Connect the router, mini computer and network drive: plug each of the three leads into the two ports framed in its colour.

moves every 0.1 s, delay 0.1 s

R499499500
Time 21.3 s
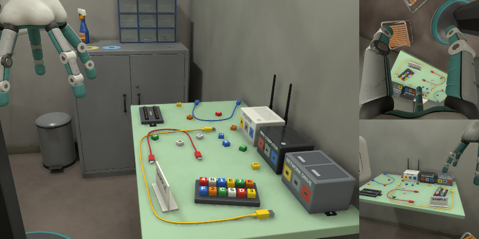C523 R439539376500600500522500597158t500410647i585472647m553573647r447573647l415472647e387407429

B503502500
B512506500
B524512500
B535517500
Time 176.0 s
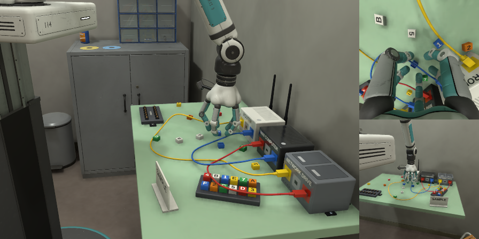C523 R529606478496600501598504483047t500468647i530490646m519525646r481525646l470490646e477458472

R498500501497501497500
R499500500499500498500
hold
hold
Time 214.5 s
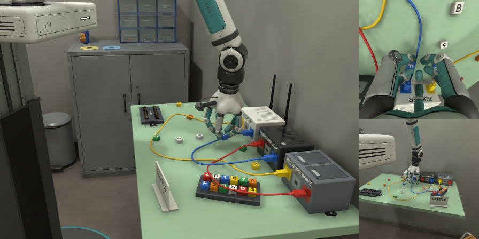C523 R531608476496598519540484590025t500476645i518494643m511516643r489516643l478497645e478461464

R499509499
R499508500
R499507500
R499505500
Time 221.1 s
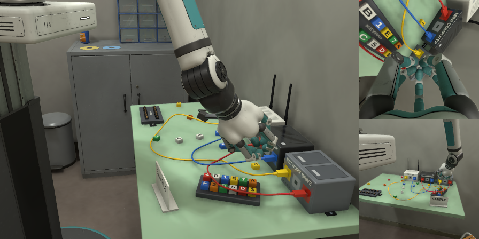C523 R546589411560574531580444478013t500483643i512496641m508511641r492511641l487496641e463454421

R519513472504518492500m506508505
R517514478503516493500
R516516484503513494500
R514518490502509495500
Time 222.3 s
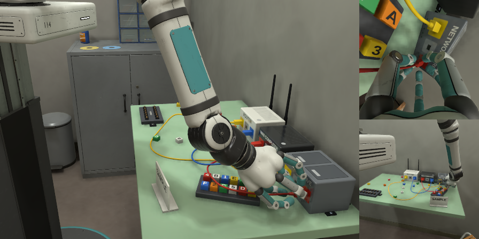C523 R561607397578561514560436451032t500476646i523492647m514519646r486519647l477492646e468481416

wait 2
R499500500t500503500i497501500m498497500r502497500l503501500
R499500500499501500500t500506500i494502500m497496500r503496500l506502500
Rt500504500i495502500m497496500r503496500l504502500
R499499501t500504500i495502500m497496500r503496500l505502500
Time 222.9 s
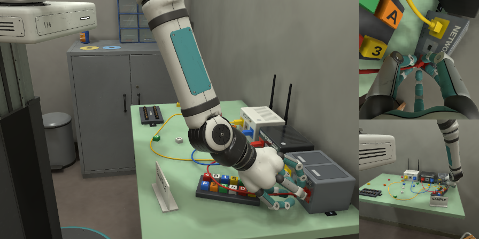C523 R561607397578562514559436451027t500479646i521493647m513518647r487518647l479493647e468481416

Rt500504500i495502500m497496500r503496500l505502500
R499499500t500504500m497496500r503496500
R500499499t500503499i495501498m497496498r503496498l505501498
R501499499t500507496i489503494m493491494r507491494l511503494
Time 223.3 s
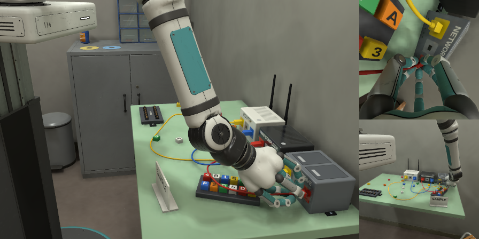C523 R561607397578562513559436451017t500484646i515495647m510513647r490513647l484495647e468481417

R502498500t500511494i484505491m491487491r510486491l516505491
R504497500i486504492m493490493r509488492l514505492
R505497501i486504492r509488492l514504492
R506497501m497496497r508489492
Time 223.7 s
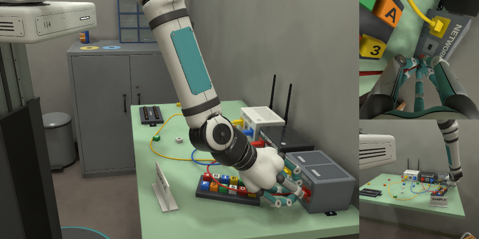C523 R561607396577562513559436451006t500486645i513496646m503505642r492511646l487496646e468481416

R507497502t500508496i488504493l513504493
R509497502m498497498r507490493l512504493
R510497502t500507496i489504493
R510496503i489504494m499498499r507491494l511504494
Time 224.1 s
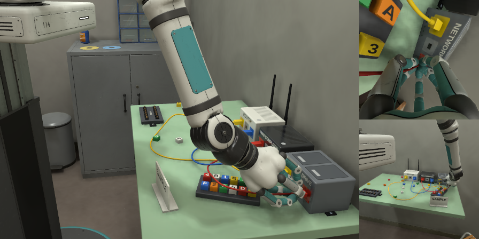C523 R562607396577562513560437451005t500486646i512495645m503504641r492510646l487495646e468482417

R510496502t500507496i490504494m499499499r507492494
Rt500508496m499499499r507491494
Ri489505494m498498499r507491493l513505493
Rt500509496i488505493m498498498r508490493
Rr508491493
R505498501t500506497i492504495m501501500r505494495l509504495
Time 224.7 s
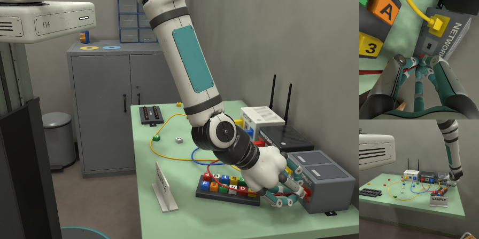C523 R562607396577563513560437451005t500485646i512494645m503503641r492510645l486494646e468481417

R500499500t500501499i500502499m505507504r501500499l502502498
R497499500t500497501i505500501m508512506r497505501l497500501
R494500500t500496501i505499501l496499501
R492500500t500496501i505499501r497504501l496499501
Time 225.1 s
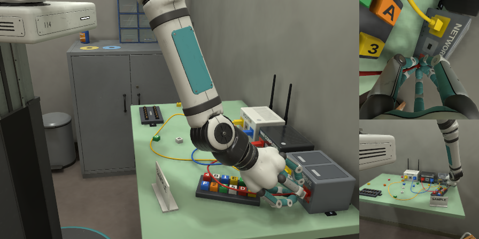C523 R562607396577562513560436451014t500484646i515495646m508510644r491513646l485495646e468481416

R491500500i503499501r499502501
R494499500t500499500i501500500l499500500
Rt500501500
Rt500501500
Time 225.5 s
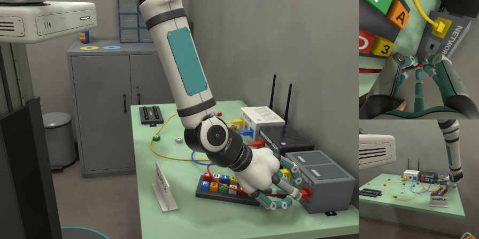C523 R559608396578562513559436451021t500481647i518494646m510515646r489515647l482494647e467481416

Rt500502500i499500500m500499500r501498499l502500500
Rt500505500i496501501m498497501r503495500l505501500
Rt500505500i496501500
Rt500505500i495502500m497496500r503496500l505502500
Rt500505500i494502500m496495500r504495500l505502500
